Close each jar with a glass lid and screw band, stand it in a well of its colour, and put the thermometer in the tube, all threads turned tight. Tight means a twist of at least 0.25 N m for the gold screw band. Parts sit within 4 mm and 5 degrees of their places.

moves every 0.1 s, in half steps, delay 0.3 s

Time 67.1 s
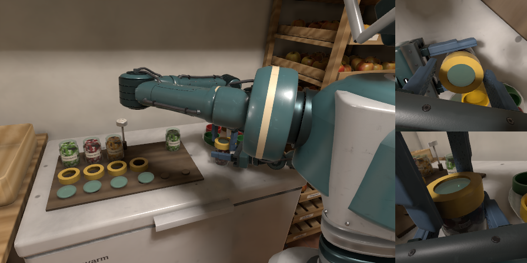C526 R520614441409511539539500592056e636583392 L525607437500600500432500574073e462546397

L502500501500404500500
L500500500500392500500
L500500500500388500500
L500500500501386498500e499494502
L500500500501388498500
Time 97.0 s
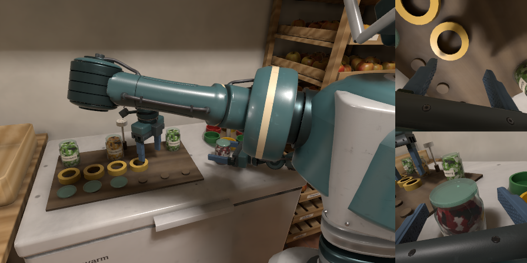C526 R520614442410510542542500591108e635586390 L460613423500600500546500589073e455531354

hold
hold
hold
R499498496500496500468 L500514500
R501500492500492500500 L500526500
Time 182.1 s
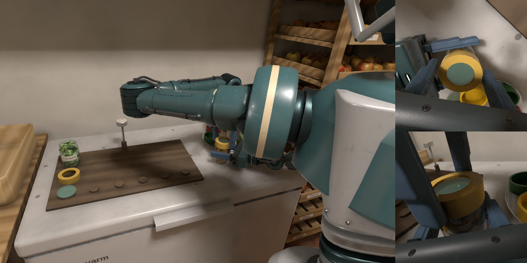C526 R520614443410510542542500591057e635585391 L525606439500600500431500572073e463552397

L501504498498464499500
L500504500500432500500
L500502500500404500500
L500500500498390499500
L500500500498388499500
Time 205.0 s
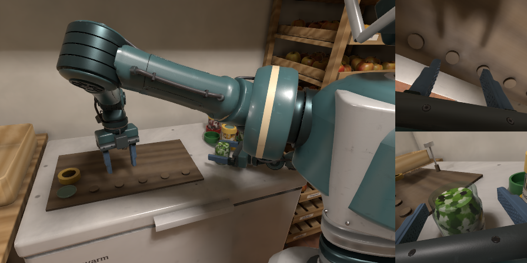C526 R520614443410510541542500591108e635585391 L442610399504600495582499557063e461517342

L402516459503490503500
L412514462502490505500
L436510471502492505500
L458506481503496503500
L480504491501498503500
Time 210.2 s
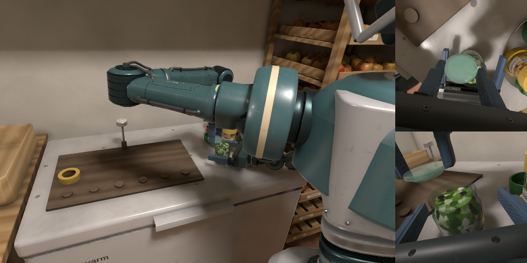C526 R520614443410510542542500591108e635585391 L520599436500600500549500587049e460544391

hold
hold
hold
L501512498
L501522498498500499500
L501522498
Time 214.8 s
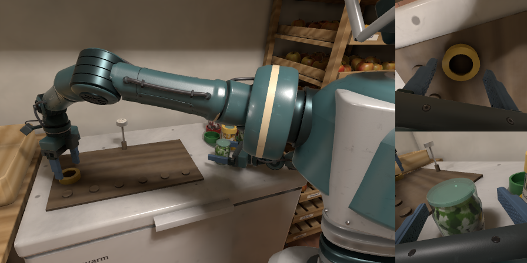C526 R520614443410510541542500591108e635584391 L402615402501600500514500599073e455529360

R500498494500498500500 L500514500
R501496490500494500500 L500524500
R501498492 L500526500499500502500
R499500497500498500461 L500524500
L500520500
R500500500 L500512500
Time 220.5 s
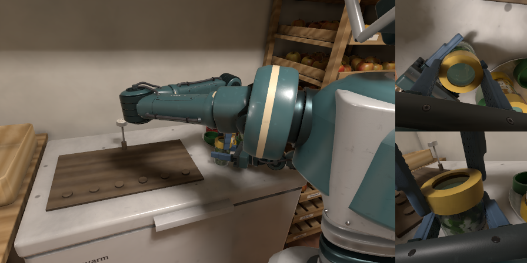C526 R520614441409510539539500592056e635583392 L525606437500600500482500598061e463556396

L500506500502610501500
L500506500502610501500
L500506500502610501500
L500506500502610501500
L500506500502610501500
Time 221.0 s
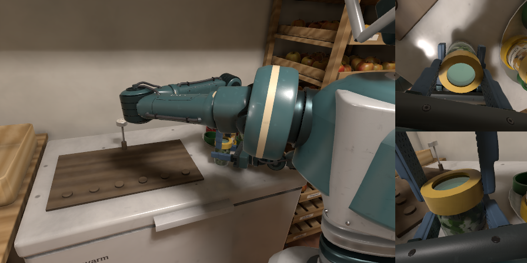C526 R520614441408510539539500592056e635583392 L525606437500600500562500579061e463556396

L500506500500610500500
L500504500500608500500
L500504500501610498500
L500504500503610499500
R502498501500500500500 L500504500502610501500
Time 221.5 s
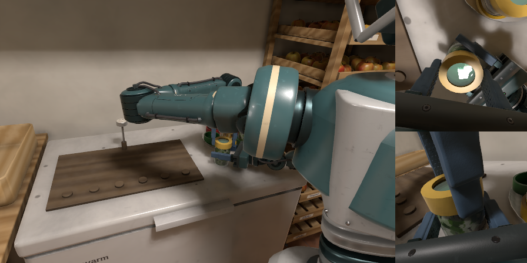C526 R520614441408510539539500592056e635583392 L525606438499600500599501490061e463556396

L498504499500610500500
L498504499500610500500
L498504499502610501500
L498502499502610501500
L498502499502610501500
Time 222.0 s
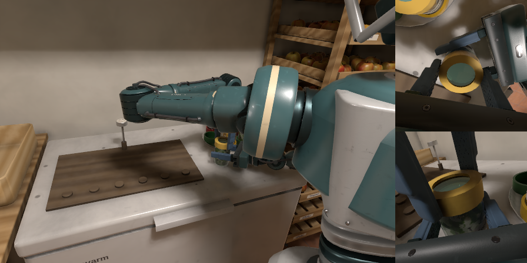C526 R520614441409511539539500592056e635583392 L525606438500600500545500411061e463555396

L497502501502608501500
L497502501502608501500
L499502502502608501500
L499502502502608501500
L498502499502608501500
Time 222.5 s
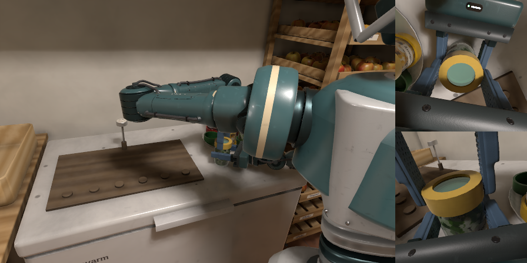C526 R520614441409511539539500592056e635583392 L525606437500600500448500414061e463554396

L498502499502610501500
L498502499502610501500
L499500502502608501500
L499500502502608501500
L500500500503606499500
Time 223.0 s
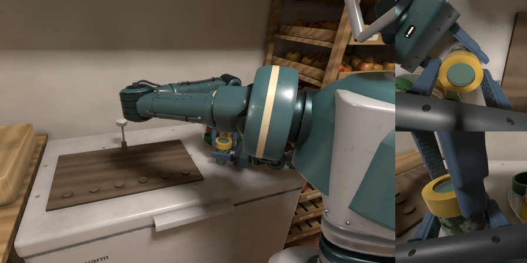C526 R520614441409511539539500592056e635583392 L525606437500600500400500498061e463554396

L500500500503572499500
L500500500500530500512
hold
hold
hold
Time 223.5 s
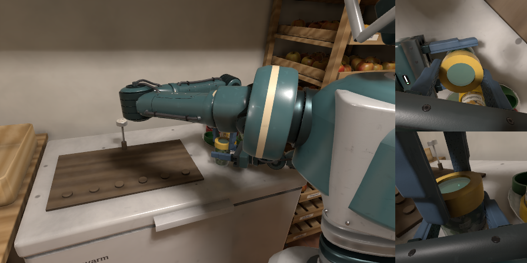C526 R520614441409511539539499592056e635583392 L525607437500600500430500572061e463554396

L500500500500498500500
L500500500500486500500
L500502500500468500500
L501502498500438500500
L500500500500408500500
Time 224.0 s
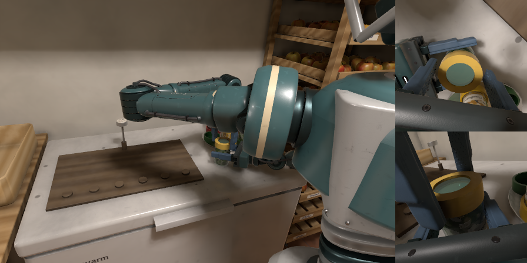C526 R520614441408511539539500592056e636583392 L525607438500600500430500571073e463554396

L500500500500394500500
L500500500498390499500
L501500498499388497500
L500500500500388500500
L500500500500388500500
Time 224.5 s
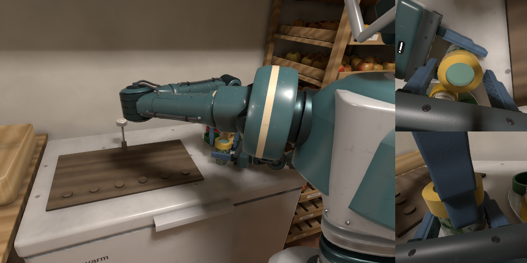C526 R520614441408511539539500592056e636583392 L525607438500600500400500506073e463554396

R500500500 L502500501498388499500
L500500500498388499500
L500500500498388499500
L501500498498388499500
L501500498498388499500
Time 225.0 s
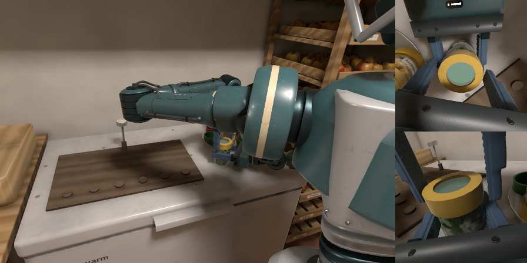C526 R520614441408511539539500592056e635583392 L525607438500600500444500417073e463555396

L500500500500388500500
L500500500500388500500
L500500500498388499500e501494503
L500500500498388499500
L500498500498388499500
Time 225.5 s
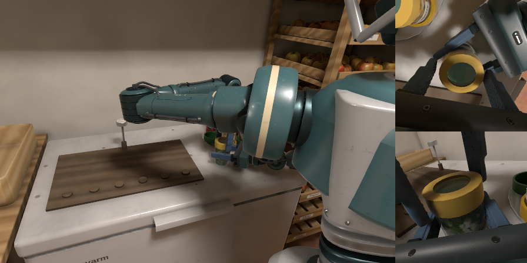C526 R520614441408511539539500592056e635583392 L525607438500600500543500410073e463555396

L500500500498390499500
L500500500498388499500
L500500500500386500500
L501500498500388500500
L501500498498390499500
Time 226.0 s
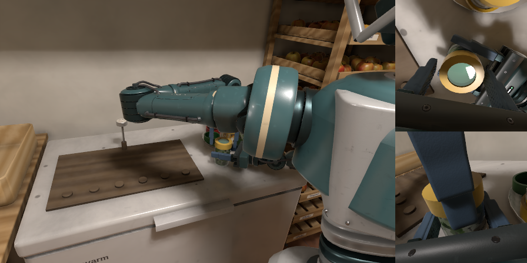C526 R520614441408511539539500592056e635583392 L525607438500600500600500491073e463555396

L500500500498426499500
L500500500500470500500
L500500500
hold
L500500500500500500460
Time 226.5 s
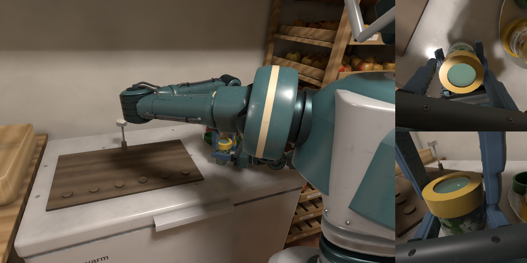C526 R520614441408511539539500592056e635583392 L525607438500600500573500569073e463556396

L500500500500500500460
L500500500500500500460
L500500500500500500460
L500500500500500500490
L500502500500514500490
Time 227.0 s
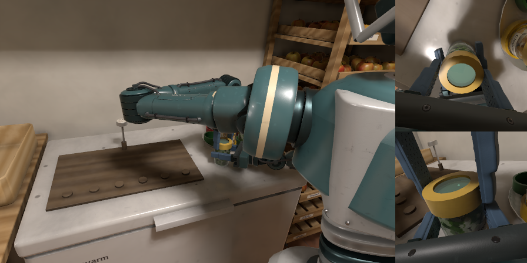C526 R520614441408511539539500592056e635583392 L525607438500600500572500569062e463556396

L500504500500532500490
L500506500500562500500
L500506500502592501500
L500506500502608501500
L498506499502610501500
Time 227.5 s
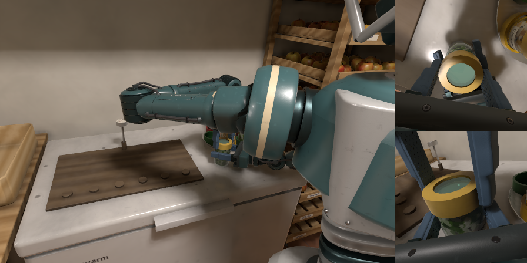C526 R520614441409511539539500592056e635583392 L525607438500600500582500557061e463556396

L498506499502612501500
L498504499502614501500
L498504499502612501500
L498504499502612501500
L498504499502614501500
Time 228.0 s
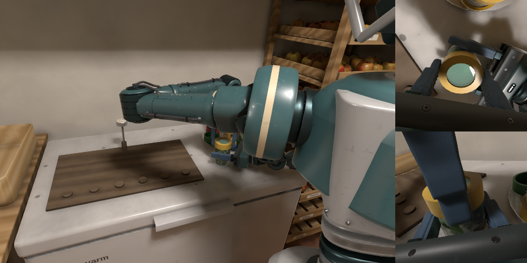C526 R520614441408511539539500592056e635583392 L525607438500600500593500463061e463555396

L498504499502614501500
L498504499502614501500
L498504499502614501500
L499504502502612501500
L499504502502612501500
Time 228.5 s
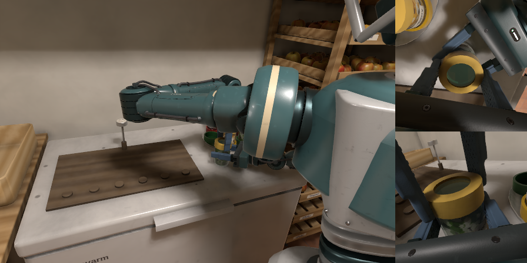C526 R520614441409511539539499592056e635583392 L525607437500600500515500401061e463555396

L499502502502612501500
L498502499502614501500
L498502499502612501500
L498502499503610499500
L500502500500586500500
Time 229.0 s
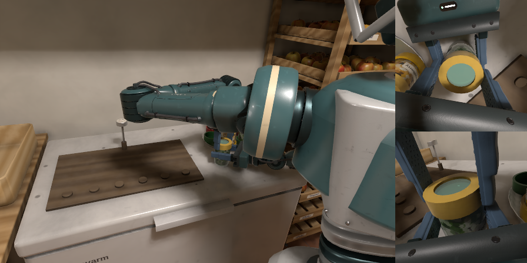C526 R520614441409511539539500592056e635583392 L525607438500600499423499436061e463555396

L500502500500560500500
L500502500500548500500
L500500500501542498500
L500500500501528498500
hold
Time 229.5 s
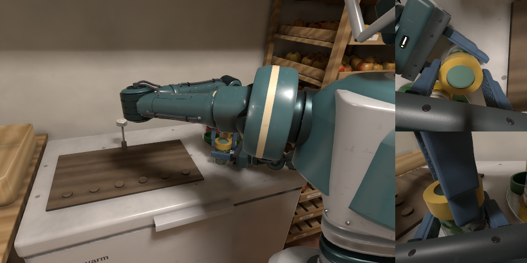C526 R520614442409510541541500591056e635584391 L525608437499600500400499508061e463555396

hold
R500500500500500500500
hold
hold
hold
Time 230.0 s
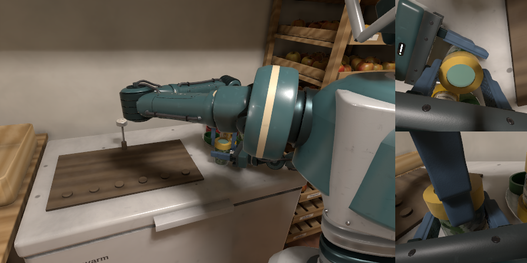C526 R520614442410511542542500591056e635586390 L525608438500600500402500520059e463554396

R501500498500496500512
hold
hold
hold
R499500496500498500540
L501490498
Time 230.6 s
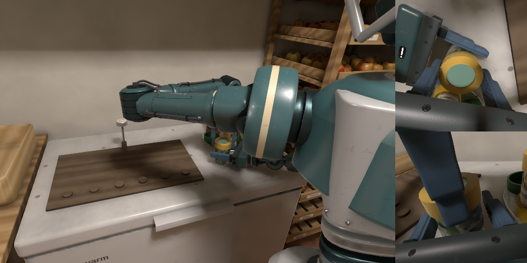C526 R520614443410510543543500590068e635587389 L525608438500600500403500524059e463554396

L500472500
R500498500 L498444506500498500500
L498420512502496501500
L496408530502492501500
L492410552500488500500
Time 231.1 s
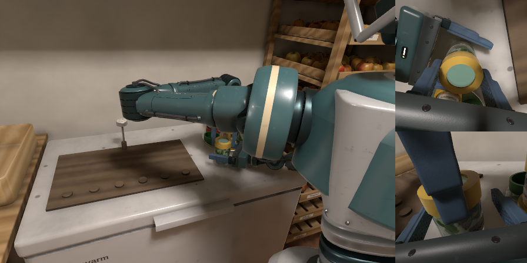C526 R520614442410510542542500591095e635586390 L525605437500600500403500524059e463554396

L490428571500482500500e533508550
L486446586500478500500e533490550
R507494492500496500500 L485462596502476501500e534482548
R521488484500494500500 L485474603502476501500e538476549
R535480479e551510493 L485496595501476503500e533480539
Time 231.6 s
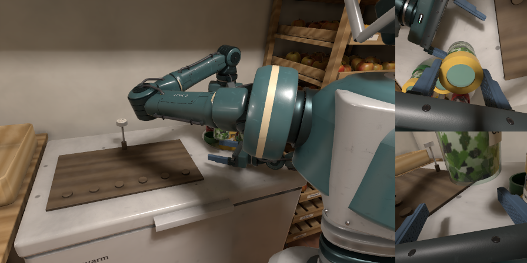C526 R520614443410510542542499591108e635586390 L523584448500600500401500515059e468555405

R547470476e563502497 L488520583502480501500e529492532
R551466476500498500500e567470513 L490542564502484501500
R556464475e567452520 L493566542502490501500
R558464474 L496576522500494500500
R559464472 L499560508
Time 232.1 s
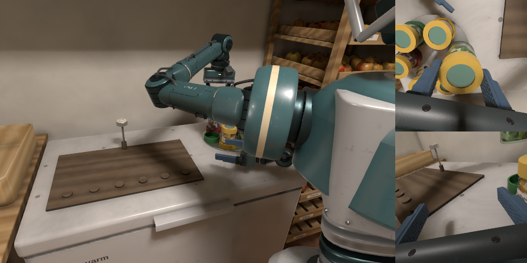C526 R527610439409510539540500592108e645586390 L519580472500600499400500493059e477551416

R554468475 L502536501
R541474481 L501514498
R527482489
R515490493
R508494494
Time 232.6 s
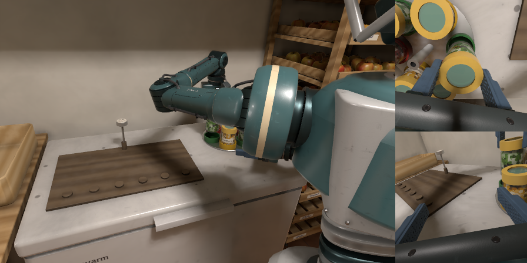C526 R542600432409511539539500592108e662573394 L518596478500600499401500488059e479555417

hold
R502500501
hold
hold
L503512499
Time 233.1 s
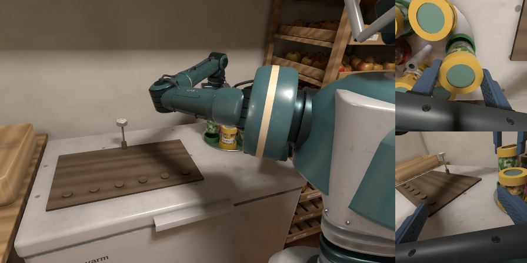C526 R547598430408511539539499592108e667569394 L518596478500600499401500488059e479556417

L503526497
L501532496
L501530498
L500524500
L500520500
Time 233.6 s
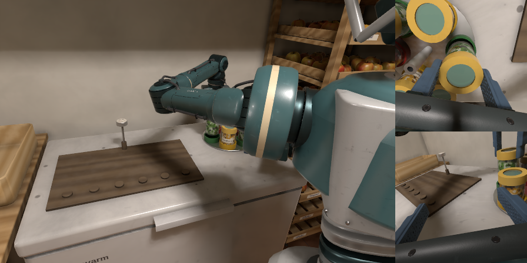C526 R547598430408510539539499592108e667570393 L518599478500600500401500488059e478557416

L501514498
L501508498
L500504500
L500502500501500498513
hold
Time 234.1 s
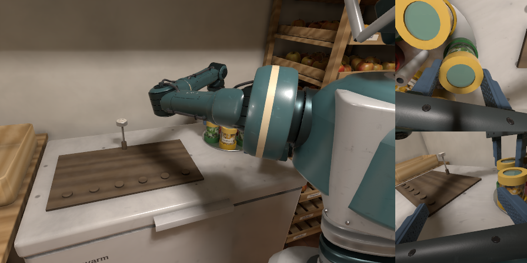C526 R547598430408510539539499592108e667570393 L518606478500600500401500488059e478558416

hold
hold
L500496500
L500482500
L496464499
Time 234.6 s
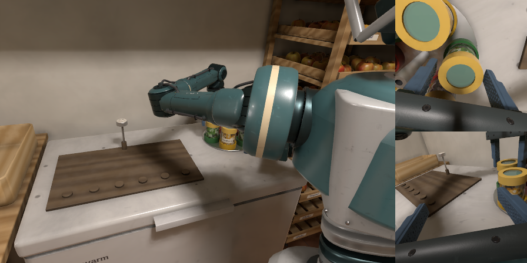C526 R547598430408510539539499592108e667570393 L518606478501600500401500488072e478559415

L480450495499496502500
L459446490499490502482
L431462480500484500500
L408480472500478500500
L397490468500476500500
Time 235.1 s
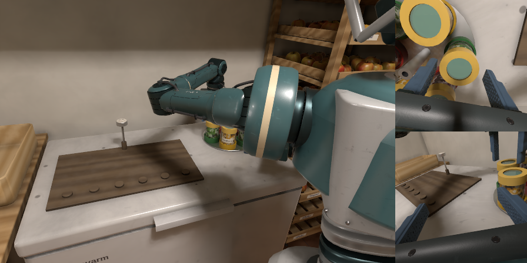C526 R547598430408510539539499592108e667570393 L517600477500600500401500487072e477557415

L392492468500476500500
L394494469500476500500
L394494469500476500500
L394494469500476500500
L394496469500476500500
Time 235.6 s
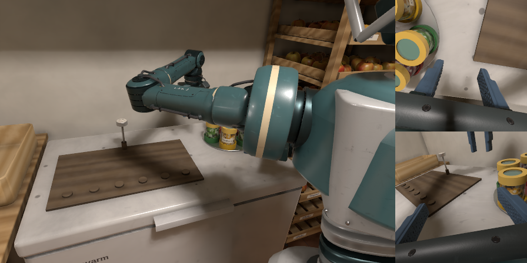C526 R547598430408510539539499592108e667570393 L493593470500600500405500468054e465549401

L394496469500476500500
L396494469497476501500
L394494469497476501500
L396494469500476500500e492486474
L401494469500476500500e495490479
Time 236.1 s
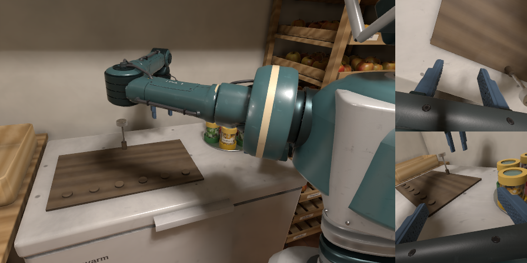C526 R547598430408510539539499592108e667570393 L465592461500600501415501448054e458540386

L408494472500478500500e497494484
L433498480499484502500
R500500500 L457498489499490502500
L479498494
L492500497
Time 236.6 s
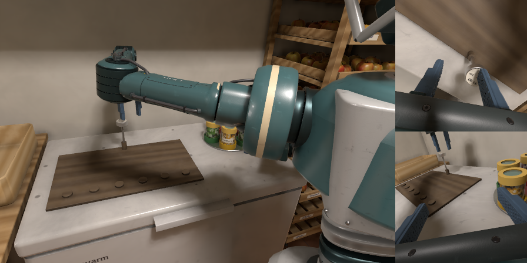C526 R547598430408510539539499592108e667570393 L438590452501600500428501430054e456536380

hold
hold
L500514500
L500528500
L501536498
